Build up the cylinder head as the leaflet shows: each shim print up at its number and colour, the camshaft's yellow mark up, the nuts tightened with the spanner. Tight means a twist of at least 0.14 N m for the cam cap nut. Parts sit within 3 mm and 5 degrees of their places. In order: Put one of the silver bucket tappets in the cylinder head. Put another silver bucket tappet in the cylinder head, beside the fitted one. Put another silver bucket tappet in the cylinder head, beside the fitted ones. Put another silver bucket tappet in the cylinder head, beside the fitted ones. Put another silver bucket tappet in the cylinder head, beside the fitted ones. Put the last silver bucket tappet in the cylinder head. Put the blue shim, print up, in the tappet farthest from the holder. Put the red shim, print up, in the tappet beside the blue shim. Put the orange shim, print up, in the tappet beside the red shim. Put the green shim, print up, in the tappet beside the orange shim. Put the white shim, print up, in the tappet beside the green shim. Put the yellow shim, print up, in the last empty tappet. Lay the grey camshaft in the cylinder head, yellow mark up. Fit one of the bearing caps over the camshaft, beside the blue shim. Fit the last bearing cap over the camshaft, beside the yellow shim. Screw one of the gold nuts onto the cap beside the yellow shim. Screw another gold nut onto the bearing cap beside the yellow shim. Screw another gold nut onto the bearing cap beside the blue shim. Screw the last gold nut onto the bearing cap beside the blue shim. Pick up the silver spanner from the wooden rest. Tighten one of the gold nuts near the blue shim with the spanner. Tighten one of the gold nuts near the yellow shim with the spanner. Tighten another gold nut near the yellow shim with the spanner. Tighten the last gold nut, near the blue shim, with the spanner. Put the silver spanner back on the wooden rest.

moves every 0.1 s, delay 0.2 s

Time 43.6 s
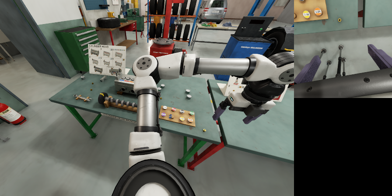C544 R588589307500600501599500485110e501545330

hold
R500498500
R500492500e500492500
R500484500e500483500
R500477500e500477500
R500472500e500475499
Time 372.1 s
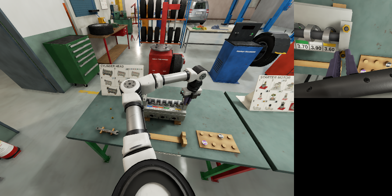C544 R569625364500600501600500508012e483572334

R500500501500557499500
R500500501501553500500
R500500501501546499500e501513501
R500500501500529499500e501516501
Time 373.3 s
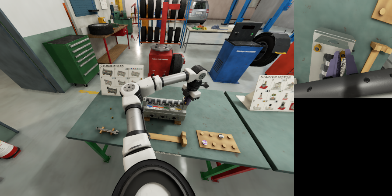C544 R569624364501600501535500406021e483577334

R500500499500476500500
R500500500500455500500
R500500500500443500500e500502500
R500500500500440501500
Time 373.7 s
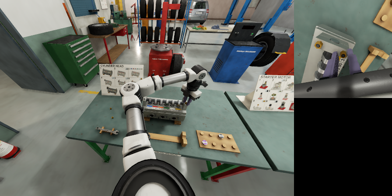C544 R569624364501600501563500423021e483576334

R500501500500440501500
R500500500500440500500
R500500500500440500500e500500500
R500500500500440500500
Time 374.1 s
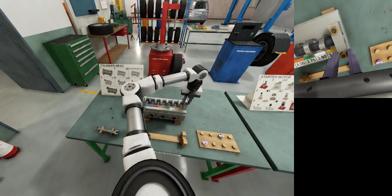C544 R569624364500600502599501487021e483576334

R500500500500440500500
R500500499500440500500
R500500500500440500500e500501500
R500500500500440500500
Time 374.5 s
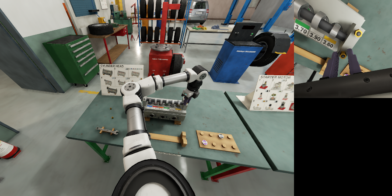C544 R569624364499600501574500567021e484576334

R500500500500440500500
R500500500500440500500
R500500499500440500500e500501500
R500500499499440500500
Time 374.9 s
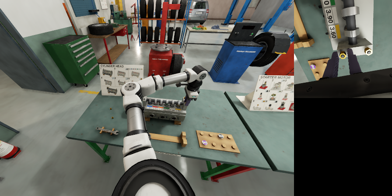C544 R569625364499600500486500599021e484576335

R500500500499440500500
R500500500500440501500
R500500500500440501500e500499500
R501500500500440500500
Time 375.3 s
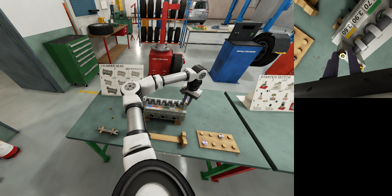C544 R569624364500600499422500563021e484575334

R500500501500440500500
R500500500500440501500e500499500
R500499500500440501500
R500500500500440501500
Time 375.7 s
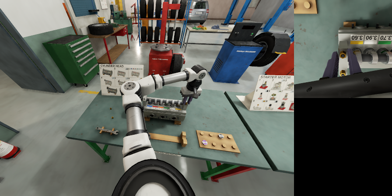C544 R569624364501600499402500481021e483575334

R500500500500440500500e499499500
R500500500500444500500
R500500500500461500500
R500500500500479500500
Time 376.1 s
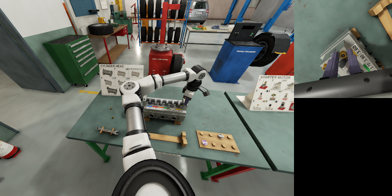C544 R569625364501600499450500413021e483575334

R500500500500489500500
R500500500500491500500
R500500500500492500500
R500500500500492500500
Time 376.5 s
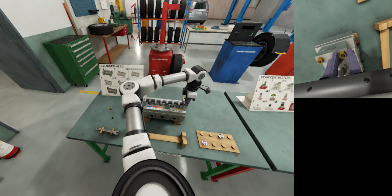C544 R569625364502600500481500402021e483574334

R500500500500491501500
R500500500500491501500
R500500500500492500500
R500500500500492500500
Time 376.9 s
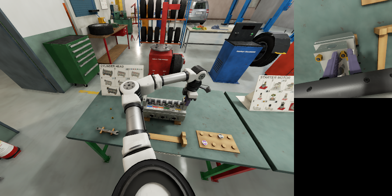C544 R569625364501600500494500400021e483574334

R500500500500491500500
R502500499500492500500e500490499
R502501498499493500500e503453494
R499499500500492500500e506433489
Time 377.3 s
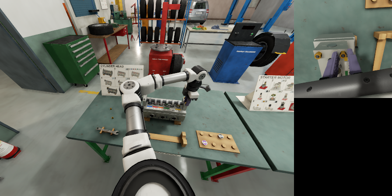C544 R570625364501600500504500400021e483573334

R497497503e504453490
Re501484496
hold
hold
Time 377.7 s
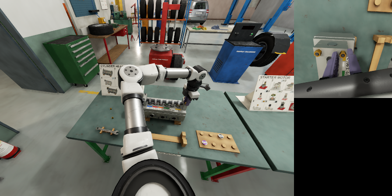C544 R569625364501600500512500401021e485554331

R500500500500500500479
hold
R500500500
hold
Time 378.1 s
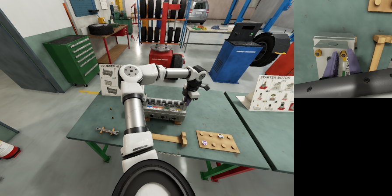C544 R569625364501600500512500401021e484554331

hold
hold
R500500501500508500500
R500500501500530499500
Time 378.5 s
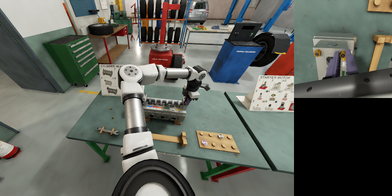C544 R569625364501600500512500401013e484554331

R500500501500549499500
R500500501500557500500
R500500500501558500500
R500500500501557499500
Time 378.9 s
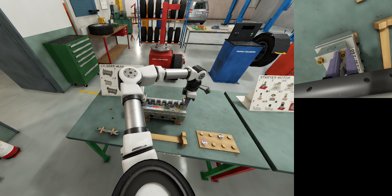C544 R569625364501600499465500406013e484556331

R500500500500557499500
R500500500500558500500
R500500500500558500500
R500500500500558500500
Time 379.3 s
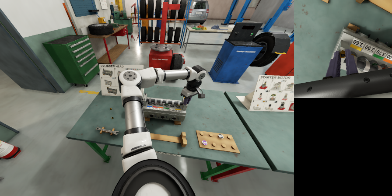C544 R569625364500600499404500472013e484561333

R499500500500558500500
R499500499500558500500
R499500500500558499500
R499500500500558500500
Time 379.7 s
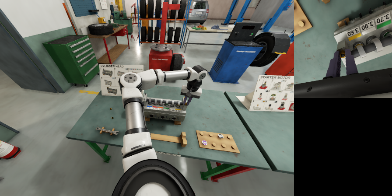C544 R569625364499600499410500544012e484563333

R499500500500558500500
R499500500500558500500
R499501500500557500500
R499501500500557500500
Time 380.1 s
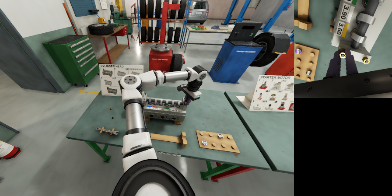C544 R569625364499600500472500596012e484566334

R499501501500558500500
R499501501500558500500
R499501501500558500500
R499501501500558500500
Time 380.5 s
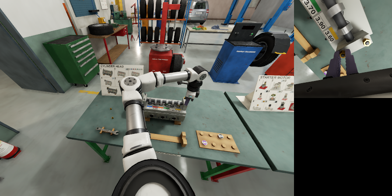C544 R570625364499600501561500579012e484569334

R499501501500558500500
R499501501500557499500
R499501501500557499500
R500501501500558500500
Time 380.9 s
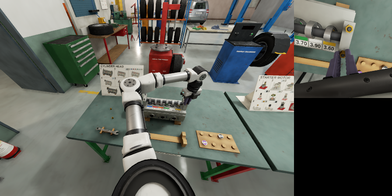C544 R569625364499600501598500518012e483570334

R500501501500558500500
R500501501500558499500
R500501501500549499500
R500501501500528500500
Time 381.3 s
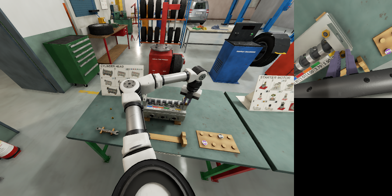C544 R569625364500600501580500440012e483572334

hold
hold
R501501501501500500510
R501501501501500500509
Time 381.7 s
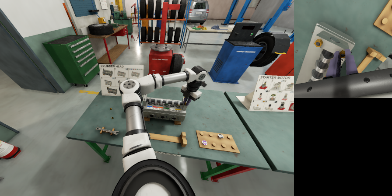C544 R569625364501600500554500416012e483572334

hold
R500501501500499499500
R500500500
Re499504500
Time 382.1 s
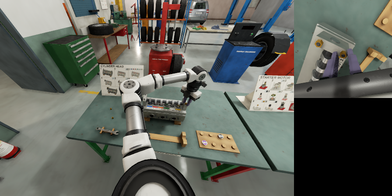C544 R569626364501600501554500416021e483573334

hold
hold
hold
hold
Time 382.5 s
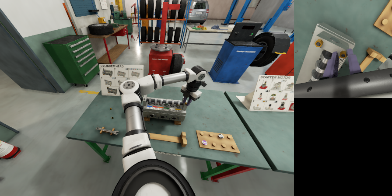C544 R569625364501600501554500416021e482573334

hold
R498493501500498500500
R494486501500495500511
R483482502500487501500
R473483504500478501500
R462488506500470500500
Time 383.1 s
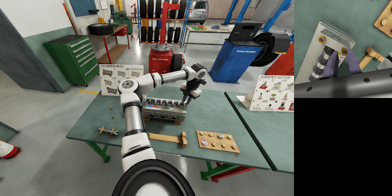C544 R568621364501600501559500419021e482572334

R456494506500465500500
R453498507499462500500
R453499507499461500500
R452499507500461500500
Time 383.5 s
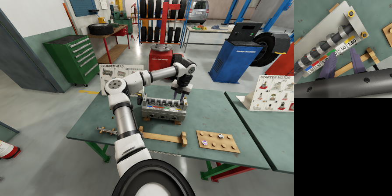C544 R552617367501600501588500453032e470568330

R452499507500462501500
R452499507499462501500
R453499507499462500500
R453499507500462500500
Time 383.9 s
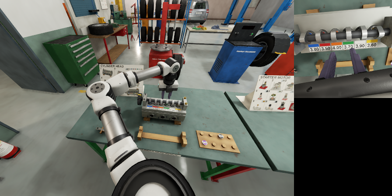C544 R529617370500600501599500514032e453567320

R453499507500462500500
R452499507500462501500e477501480
R452499507500461501500e480499481
R453499507500461500500e481497480
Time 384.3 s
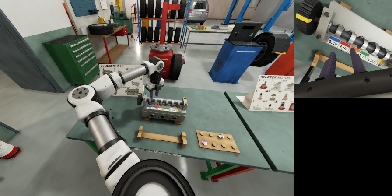C544 R512616373500600501581500558032e445566314

R453499507500462500500e483497481
R453501507500462500500
R452503507500462500500
R453510507500462500500
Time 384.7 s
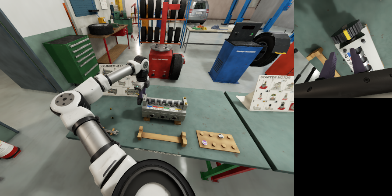C544 R489616377500600501531500595032e435565304

R453517507500462501500
R453526507500463501500
R454532507500463500500
R454534506500463500500
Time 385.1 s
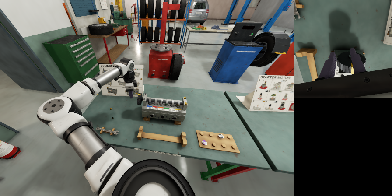C544 R472621379499600500483500599032e431566299

R454534506500463500500
R453535506500463500500
R454535507500462501500
R454535507500462501500
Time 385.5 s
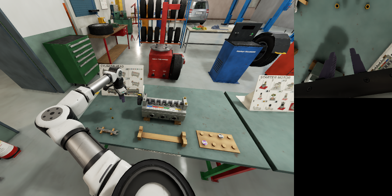C544 R453635382500600499435500576032e427572295

R455534507501463501500
R455534507501465501500
R459532506501467500500
R468527505500474500500
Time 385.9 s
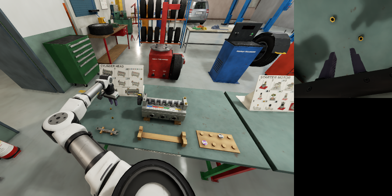C544 R431652386500600499403500525032e427581296

R478519504500482501500
R489510502
R497504501501498501500
R500500500
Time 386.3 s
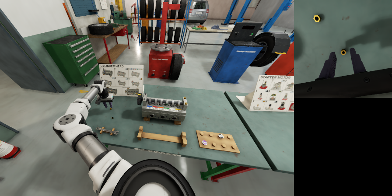C544 R421660387500600499400500497032e429586298

R501500500500500500500
hold
hold
hold
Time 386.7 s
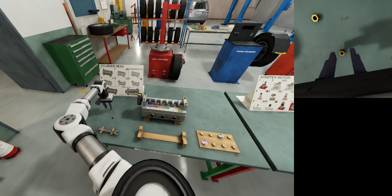C544 R421661387500600499400500497032e429587298

hold
R500502502500492500494
R501505504500484499500
R502508505501477499500
R502510506501475499500
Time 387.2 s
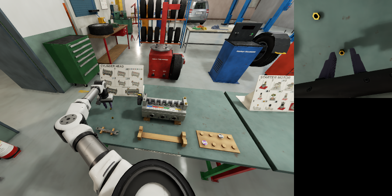C544 R421661388500600499401500489032e430587298

R501512505500479500500
R501513503500486500500
R501512501
R500509500
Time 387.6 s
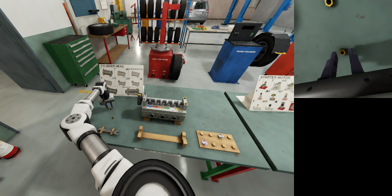C544 R422666390501600500409501458026e432590301

R500505501500500500500
hold
R500500500
hold
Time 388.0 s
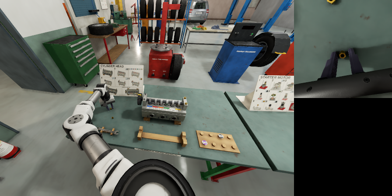C544 R422669390501600500410501456026e433591301

R500499500500500500474
hold
hold
hold
hold
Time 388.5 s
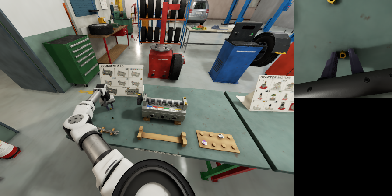C544 R422669390501600500410501456026e432591301

hold
R500499500
R500493500
R501484500
R505475500500497500500
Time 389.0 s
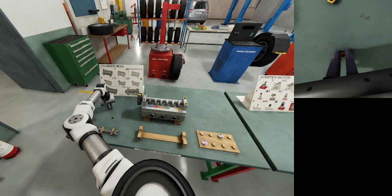C544 R422668390501600500410501456012e432591301

R512469499500492500500
R524465499500485500500e494483495
R535464500500479499500e496483497
R542465500499474499500e498482499
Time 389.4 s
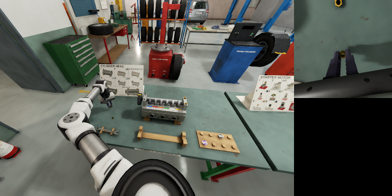C544 R425659390501600501412501452012e431586300

R545466500499472499500e501482501
R547466500499471500500
R547465500499471500500
R547465500500471500500
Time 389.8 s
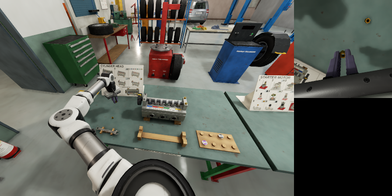C544 R441644390501600501434502425012e430578299

R547465500500471500500
R547465500500470499500
R547466500499470499500
R548470499499470500500
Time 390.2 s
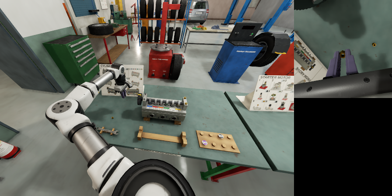C544 R463628389500600502476502403012e434567303

R550475500500469500500
R551484500500468500500
R550492500500469499500
R541499499499475500500e516498514
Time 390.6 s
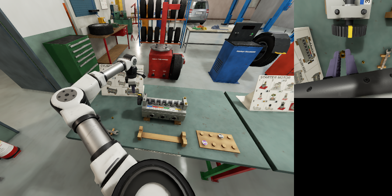C544 R481617389500600502514502401012e439561307

R529502499500481500500
R515502500500490499500
hold
hold
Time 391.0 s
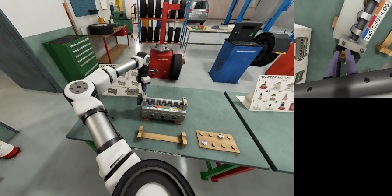C544 R499616388499600501551502414012e446559313

R500500500500500500500
R500500500
R500501500500499500500
R500504500500495500500
R501508501499491501500
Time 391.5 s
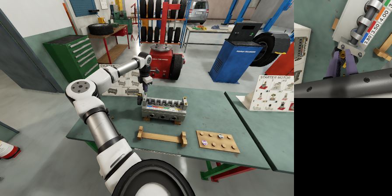C544 R499616389500600501552501414012e446559313

R501510501499490501500
R501510501499490500500
R500507500500493500500
R500505500
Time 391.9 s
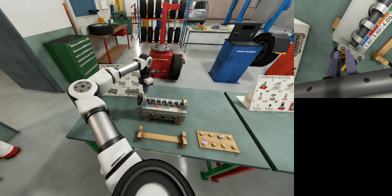C544 R499620389499600500563501422012e447560314

R500505500500500500500
R500507500
R500507500
R500507500
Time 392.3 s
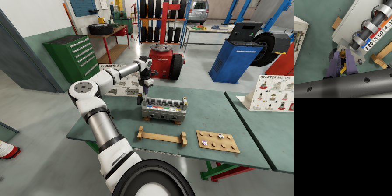C544 R499622389499600500565501424012e447561314

R500506500
R500505500
hold
hold
